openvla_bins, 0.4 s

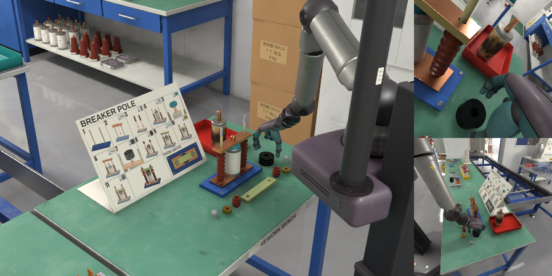R 213 42 1810, -1 88 48, -76 -32 57, 69, tips 15 5 125, 23 89 126, 7 89 126, -10 40 66, -22 39 60. Camera 1756, 1 -88 -48

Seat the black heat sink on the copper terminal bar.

127 145 136 128 128 128 168 128 131 128 128 125 128 128 124 128 128 128 128 128 128 128
